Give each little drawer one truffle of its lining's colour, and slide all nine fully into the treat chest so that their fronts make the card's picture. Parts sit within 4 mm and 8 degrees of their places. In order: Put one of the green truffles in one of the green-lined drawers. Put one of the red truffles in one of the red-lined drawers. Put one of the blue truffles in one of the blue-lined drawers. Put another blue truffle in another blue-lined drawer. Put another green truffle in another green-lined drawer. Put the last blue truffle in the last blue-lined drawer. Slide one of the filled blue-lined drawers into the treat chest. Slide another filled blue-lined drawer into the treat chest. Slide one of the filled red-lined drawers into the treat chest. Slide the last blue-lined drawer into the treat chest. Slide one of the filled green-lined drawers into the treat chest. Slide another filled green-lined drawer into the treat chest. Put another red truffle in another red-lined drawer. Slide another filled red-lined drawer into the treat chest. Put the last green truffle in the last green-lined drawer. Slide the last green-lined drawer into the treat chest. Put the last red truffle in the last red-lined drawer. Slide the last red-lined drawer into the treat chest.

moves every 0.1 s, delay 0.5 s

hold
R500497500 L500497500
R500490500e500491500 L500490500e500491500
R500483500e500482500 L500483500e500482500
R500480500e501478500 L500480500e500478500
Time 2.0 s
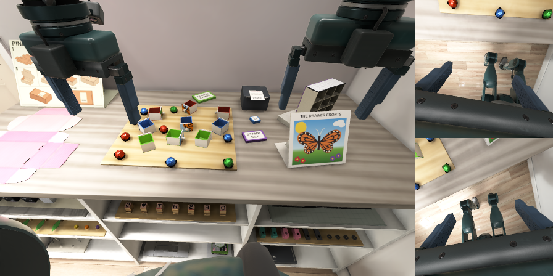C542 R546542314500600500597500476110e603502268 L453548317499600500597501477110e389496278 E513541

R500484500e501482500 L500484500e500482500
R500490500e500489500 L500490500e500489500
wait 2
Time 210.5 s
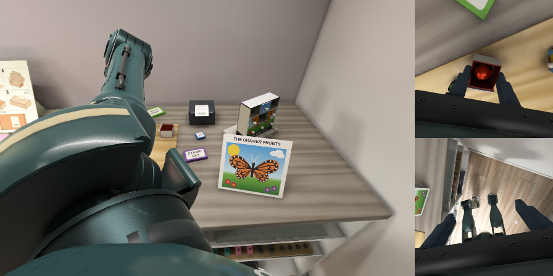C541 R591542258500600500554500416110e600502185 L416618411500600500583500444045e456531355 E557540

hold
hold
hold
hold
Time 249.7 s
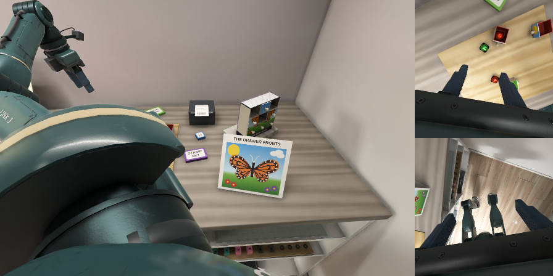C541 R591542258500600500554500416110e600501185 L393572399510599514583500444055e406542322 E557540

L524542512496500502500
L524542512496500502500
L523540512496500503500
L521537511496500503500
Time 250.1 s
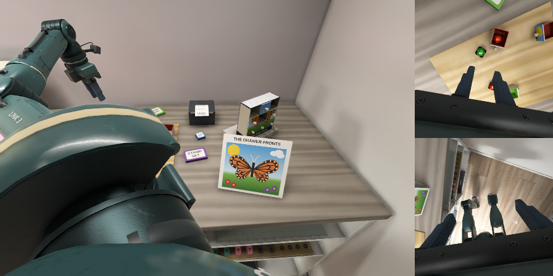C541 R591542258500600500554500416110e600501185 L401586403506599509583500444034e408545325 E557540

L517529509497500502500
L512520506
L506510503
L501503501500500500500
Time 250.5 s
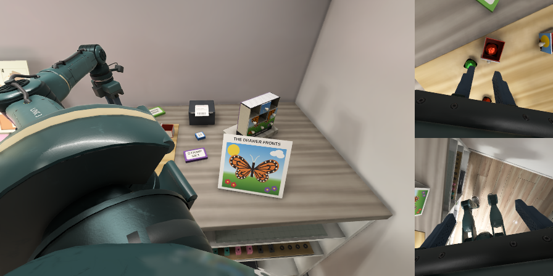C541 R591542258500600500554500416110e600501185 L411604408502600503583500444034e413547331 E557540

hold
hold
L498500497504500497485
L495500493508500494500
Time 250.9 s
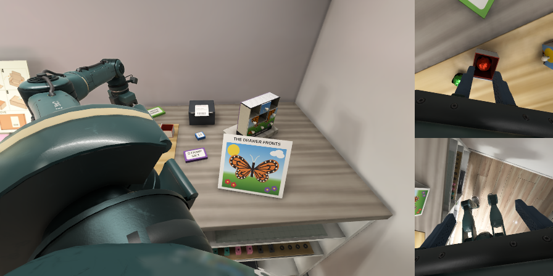C541 R591542258500600500554500416110e600501185 L416613411500600500583500444034e418548336 E557540

L492500489512500492500
L492500488514500491500e472516459
L491500487515499490500e475520458
L491500488515499490500
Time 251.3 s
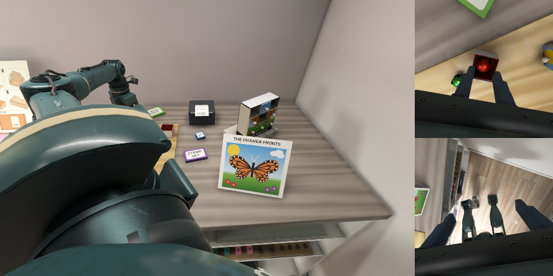C541 R591542258500600500554500416110e600501185 L416613410501600502582500443034e416548335 E557540

L492500489513500491500
L494500491510500493500
L497500495506500496500
hold
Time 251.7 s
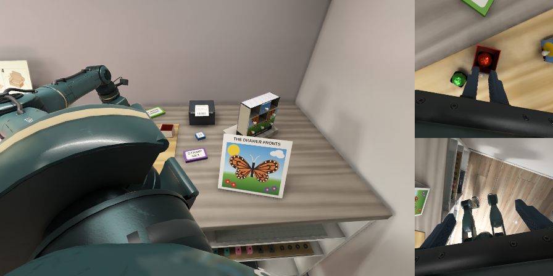C541 R591542258500600500554500416110e600501185 L413613406514597521583500444019e405554319 E557540

hold
hold
L501507501
L502513502
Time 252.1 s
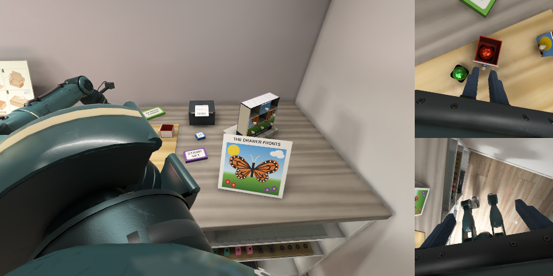C541 R591542258500600500554500416110e600502185 L410613402523591535583501444019e401560308 E557540

L502517503
L502518503
L502517503
L502514502
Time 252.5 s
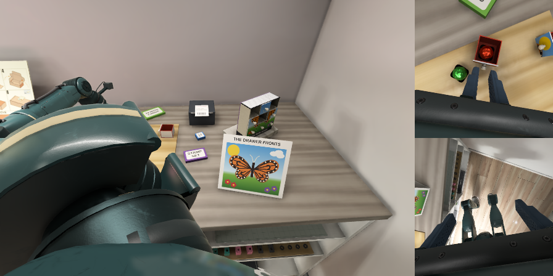C541 R591542258500600500554500416110e600502185 L410614402523591535583501444019e401560308 E557540

L501509501500501500500
L500504501
hold
L501500500
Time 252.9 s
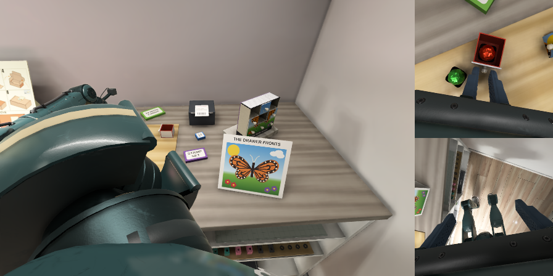C541 R591542258500600500554500416110e600502185 L411621403523591535583500444019e402562309 E557540

L500500499500500500481
hold
L500500500
hold
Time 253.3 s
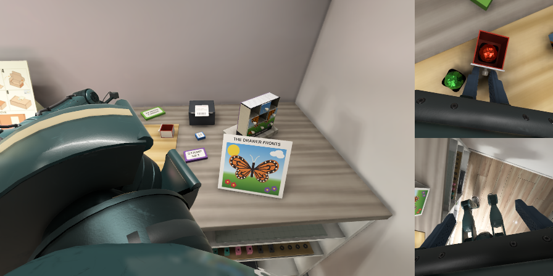C541 R591542258500600500554500416110e600502185 L411624404523591535583500444019e403563310 E557540

hold
hold
L501490500500498499500
L504480499500496499500
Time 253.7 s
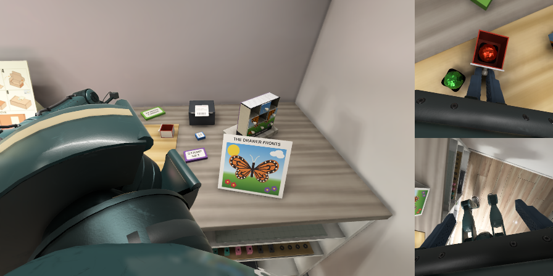C541 R591542258500600500554500416110e600502185 L411624403523591535583500444010e403563310 E557540

L512473496500494500500
L521472493500492500500
L525474492500491500500
L525478492500491500500
L525482493500492500500e497494495
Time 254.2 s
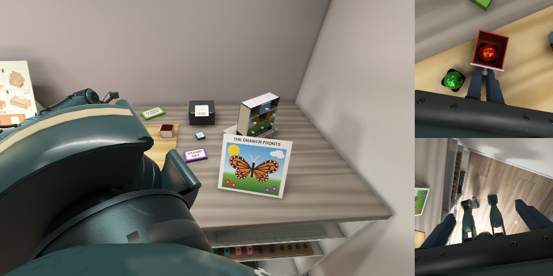C541 R591542258500600500554500416110e600502185 L412621404524590535584500445010e402562309 E557540

L524485493499493499500e498497496
L523485493500493499500e499497499
L522486493500493500500e499495500
L521486494500493500500e500495502
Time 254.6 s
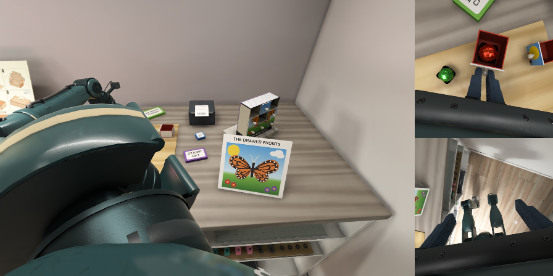C541 R591542258500600500554500416110e600502185 L420610401519591538589500455010e399557305 E557540

L521487494500494500500
L520487494500494500500
L520488494500494500500
L519488494500494499500
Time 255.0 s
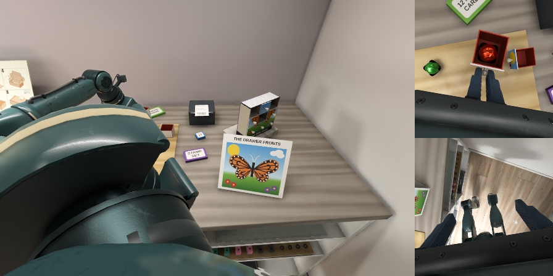C541 R591542258500600500554500416110e600501185 L430603398515590540594500465010e399555304 E557540

L519488495500494499500
L518488495500494500500
L518488495500495500500
L517489495500495500500
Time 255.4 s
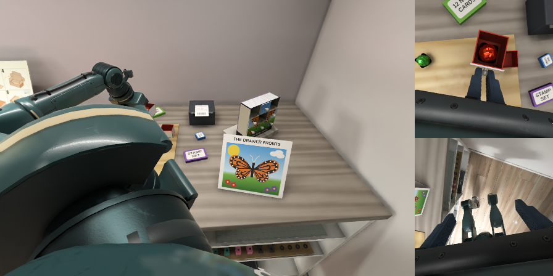C541 R591542258500600500554500416110e600502185 L439598395511590541597500474010e399553306 E557540

L517489495500495500500e505500511
L517489495500495500500
L517489495500495500500
L516491495500495500500
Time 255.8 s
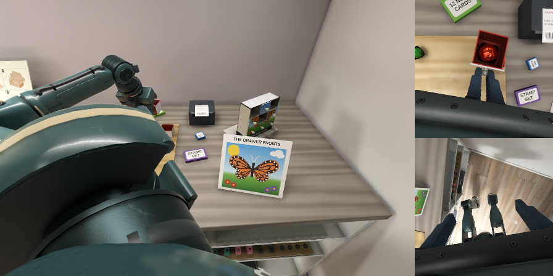C541 R591542258500600500554500416110e600502185 L446593393508590542598500482010e400551309 E557540

L516491495500495500500
L516491495500495500500
L516491495500496500500
L515491496500496500500
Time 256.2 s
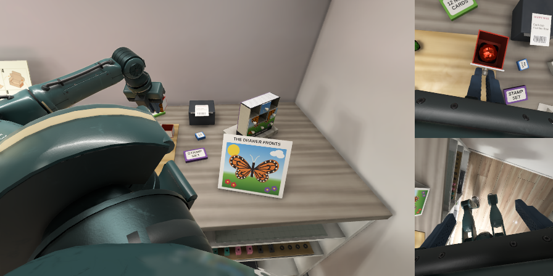C541 R591542258500600500554500416110e600501185 L454588390504590543600500491010e401550313 E557540

L516491496500496500500
L516491495500495500500
L516492495500495500500
L516493495500496500500
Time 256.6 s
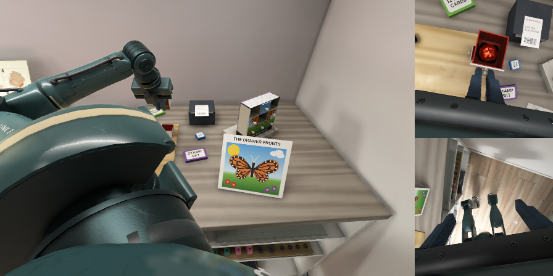C541 R591542258500600500554500416110e600501185 L460585389501590543600500497010e404549317 E557540

L517493496500496500500
L517493496500496500500
L517493495500496500500
L518493495500496500500
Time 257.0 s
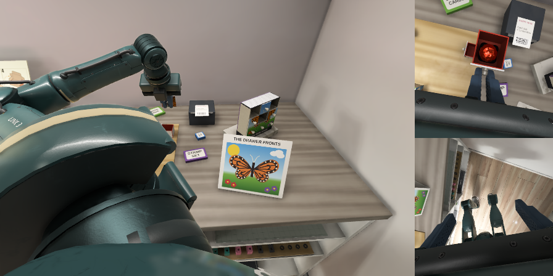C541 R591542258500600500554500416110e600501185 L467581387498590543600500504010e407547323 E557540

L519494495500496499500
L519494495500495500500
L519494495500495500500
L520495495500496500500
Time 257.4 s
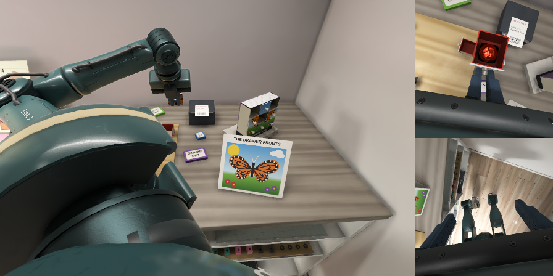C541 R591542258500600500554500416110e600501185 L474578385496590543600500509010e411546329 E557540

L521495494500496500500
L522495494500496500500
L524496494500495500500
L526497494500495500500
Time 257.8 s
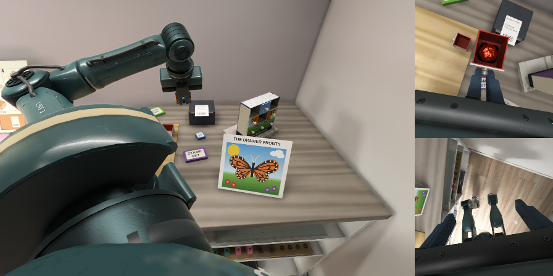C541 R591542258500600500554500416110e600501185 L482575383493590543599500516010e417544336 E557540

L528497493500495500500
L531498492500495500500
L535499492500495500500
L541501490500494500500
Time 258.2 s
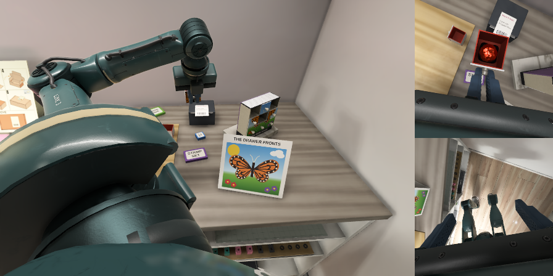C541 R591542258500600500554500416110e600501185 L492573380490590542597500523010e426542343 E557540

L547502489500494499500e549492517
L551504488501494500500e553491515
L552505489501494500500e556492511
L553508489500493500500e555493507
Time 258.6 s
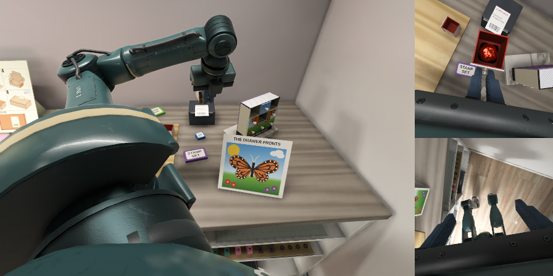C541 R591542258500600500554500416110e600501185 L503572377487590541596500530010e439540351 E557540

L553510491500494499500e553487502
L552513493500494499500e552484497
L549516497500495499500
L542519501500496500500
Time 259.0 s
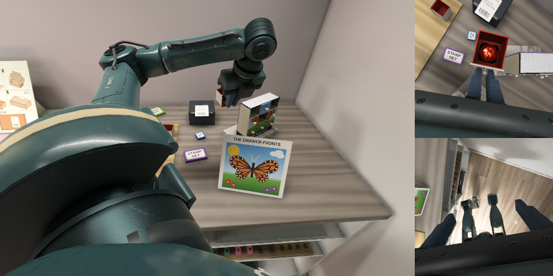C541 R591542258500600500554500416110e600502185 L522574373483590541592500538010e461537357 E557540

L534521505500497500500
L525523508501498499500
L519523510500498499500
L515523512
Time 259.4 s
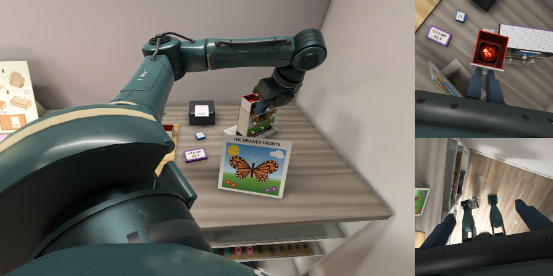C541 R591542258500600500554500416110e600502185 L544578369480590539588500547010e483532356 E557540

L512523513
L510524513501500500500
L508523515501499500500
L505520515500498500500e509507497
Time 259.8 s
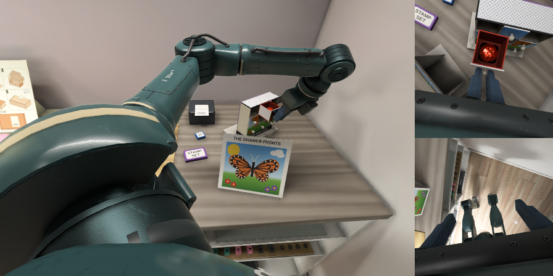C541 R591542258500600500554500416110e600501185 L557586371478590538586499551010e495536354 E557540

L501514514500497499500e505504499
L500507508e502502500
L499503503500499500500e501502500
Le501500500
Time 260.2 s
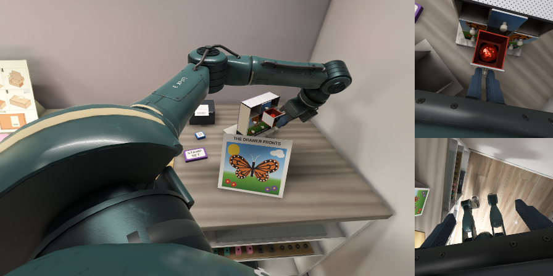C541 R591542258500600500554500416110e600501185 L562596377477590538586500552010e500541352 E557540

hold
hold
hold
L500501500
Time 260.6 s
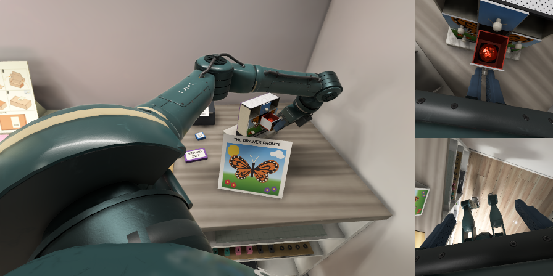C541 R591542258500600500554500416110e600502185 L563602381477590537584499554010e502543352 E557540

L499503499
L498503500
L497502503
L497500505499500500500
L497500505
L497500504
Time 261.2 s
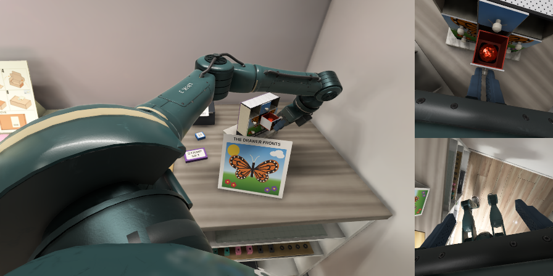C541 R591542258500600500554500416110e600501185 L563602381476590537584500555010e502543352 E557540

L497500504
L497499505
L497499505
L497500505
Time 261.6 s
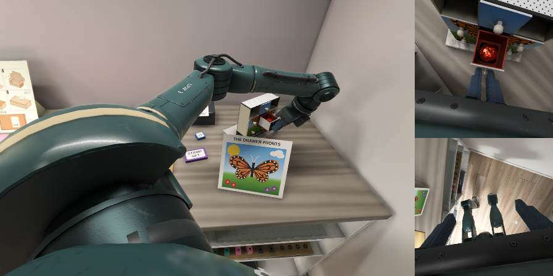C541 R591542258500600500554500416110e600501185 L562603383476590536584500555010e501543352 E557540

L497500505
L496500505
L497500505
L497500504
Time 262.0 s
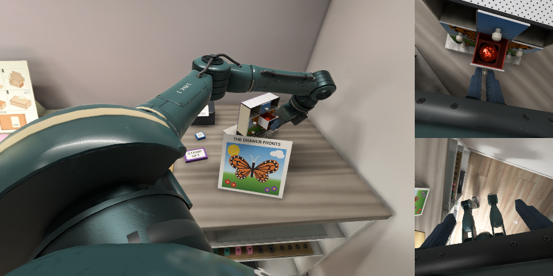C541 R591542258500600500554500416110e600501185 L560603384476590536584500555010e500543352 E557540

L497500504
L497500504
L497500505
L497500505
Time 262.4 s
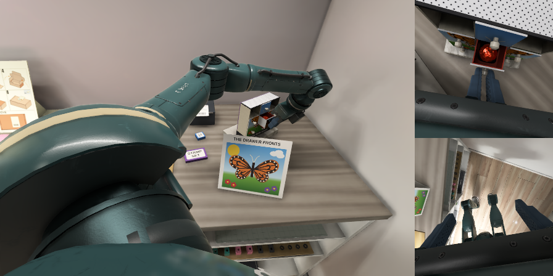C541 R591542258500600500554500416110e600501185 L559603386476590536584500555010e499543353 E557540

L497500505
L497500505
L497500505
L497500504
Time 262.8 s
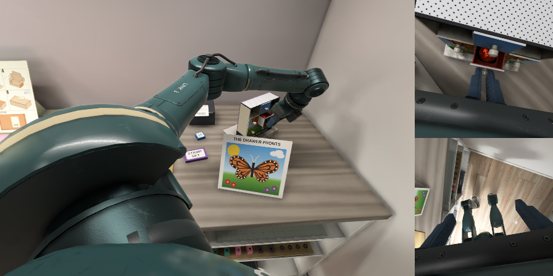C541 R591542258500600500554500416110e600501185 L558603388476590536584500555010e498543353 E557540

L497500504
L497500504
L497500505
L497500505
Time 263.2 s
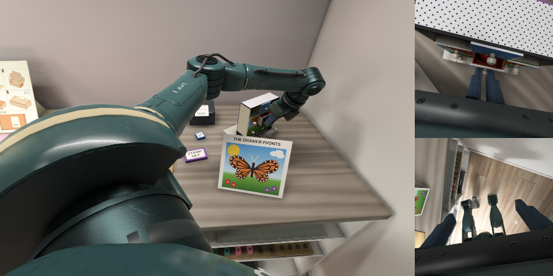C541 R591542258500600500554500416110e600501185 L556603390476590536584500555010e497543353 E557540

L497500504
hold
L499500501
L500500501500500500510
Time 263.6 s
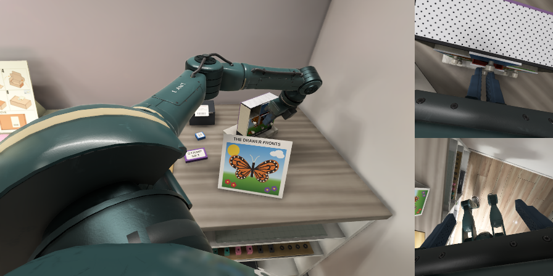C541 R591542258500600500554500416110e600501185 L555603392476590536584500555010e496543354 E557540

hold
hold
hold
hold
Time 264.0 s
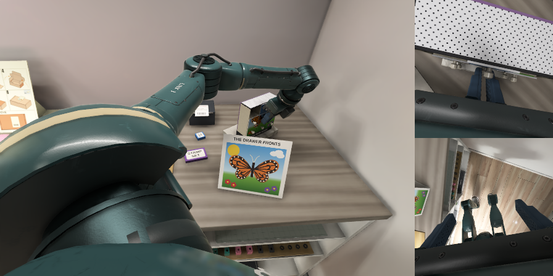C541 R591542258500600500554500416110e600501185 L554603393477590536584500554010e495543354 E557540

hold
hold
hold
hold
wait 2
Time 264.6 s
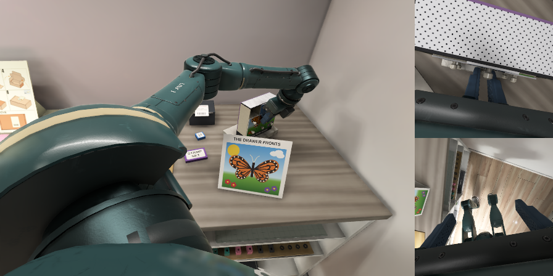C541 R591542258500600500554500416110e600501185 L554603394476590536584500555020e495543354 E557540

L505499491500500500523
L509497481e505496499
L504492469500498500500e498493500
L492487462500496500500e487492504
Re500498500 L476484463499495499500e473492508
L463482469498494499500e461493509
Re500503500 L454483477497491499500e456494508
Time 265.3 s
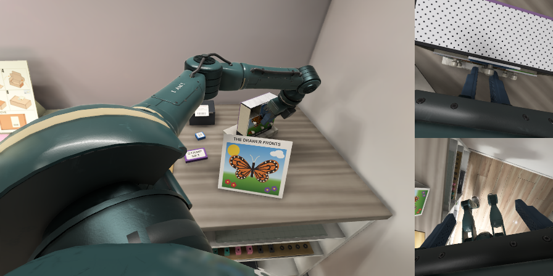C541 R591542258500600500554500416110e600501185 L556602390477590536584500555031e496543354 E557540

L450485484497489498500
L448487493497486498500
L447489502496483497500
L448492509496482497500
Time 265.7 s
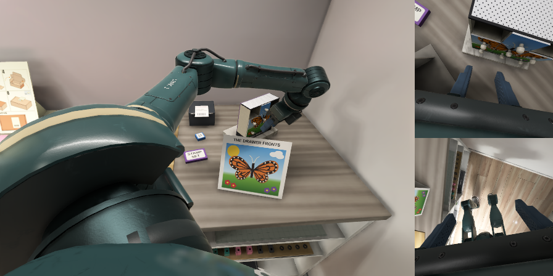C541 R591543258500600500554500416110e600502185 L548597375476591534580499560043e487540356 E557540

L451494514496482496500
L454495518497482496500
L455496521497482496500
L456498522497482496500
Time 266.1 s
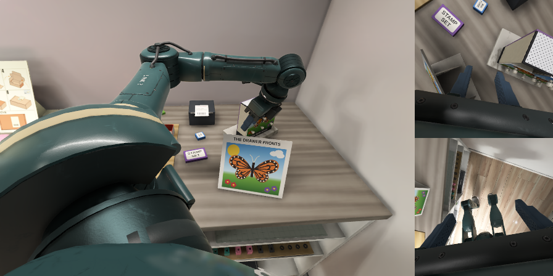C541 R591542258500600500554500416110e600502185 L527591372474593525567499574043e467539358 E557540

L455500522498482496500
L454501522499482495500
L452502521499482495500
L451504519499483495500
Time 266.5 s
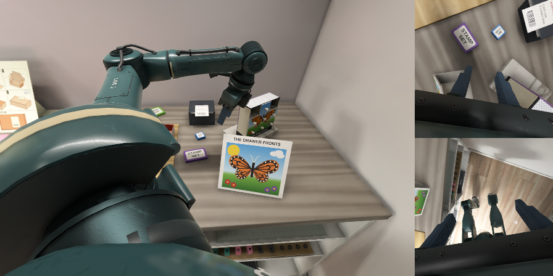C541 R591542258500600500554500416110e601502185 L508588379474596514546500589043e449540354 E557540

L451506518499484496500
L451508516500485496500e474505483
Re500502500 L450510514500485496500e476507482
L449512512500486496500e478507482
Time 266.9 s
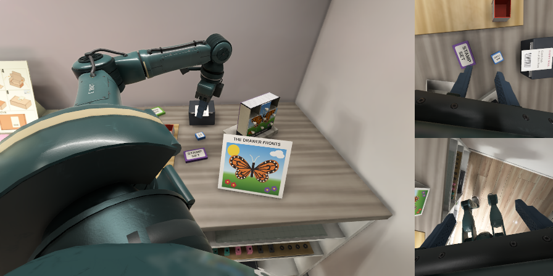C541 R591542258500600500554500416110e601502185 L489589388479598505522500598043e435542349 E557540

L450513511500487496500
L450515510501488497500
L449516509501488497500
L449516508501489497500
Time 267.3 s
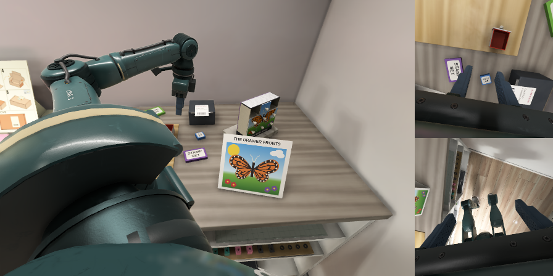C541 R591542258500600500554500416110e600502185 L468591395484599500499500600043e424543341 E557540

L449516507501489497500
L450516507501489498500e491506488
L450517507501489497500
L451517508501489497500
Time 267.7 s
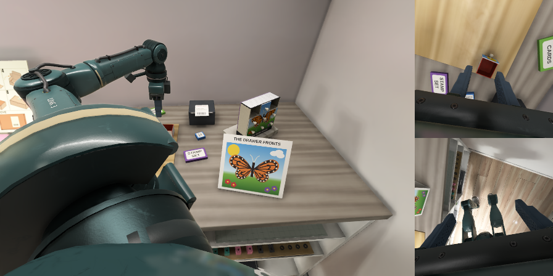C541 R591542258500600500554500416110e601502185 L447598399490599498481500598043e416545334 E557540

L450517507502489498500
L452516507502489498500
L454515507502490497500
L464511506501492498500
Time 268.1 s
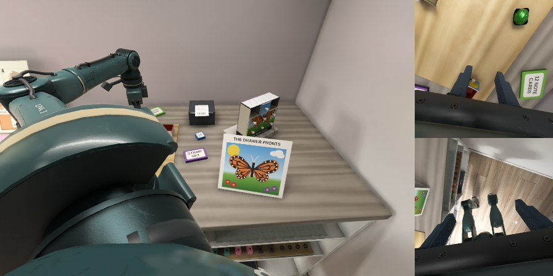C541 R591542258500600500554500416110e601502185 L426605402495600498465500594043e412547330 E557540

L475508504501495499500
L487504502501497500500
hold
hold
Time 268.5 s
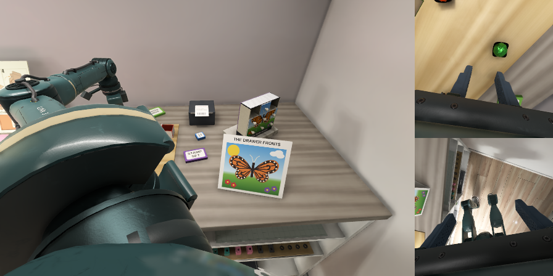C541 R591542258500600500554500416110e601502185 L406612405499600499451500587043e413548331 E557540

hold
L499509500500498500500
L498518500500496500500
L499522500500496500500
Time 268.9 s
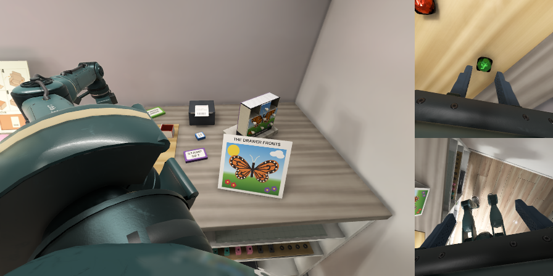C541 R591542258500600500554500416110e601502185 L399614406500600500447500585043e415549333 E557540

L500519500
L500512500
L500505500500500500500
L500502500
hold
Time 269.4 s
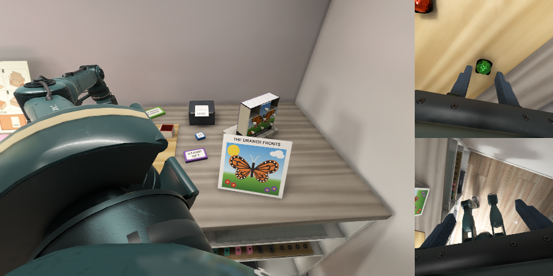C541 R591542258500600500554500416110e601502185 L398618406500600500444500583043e416550334 E557540

hold
L500499500500500500497
hold
L500500500500500500497
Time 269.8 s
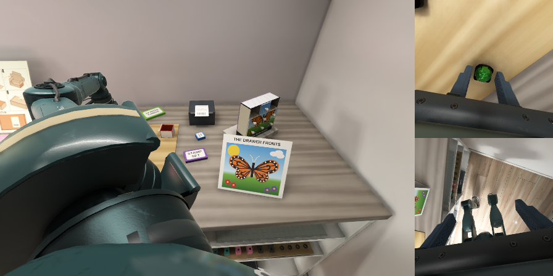C541 R591542258500600500554500416110e601502185 L398623406500600500443500582043e417551335 E557540

L500501500500500500497
L500500500500500500497
L500500500500500500497
L500500500500500500497
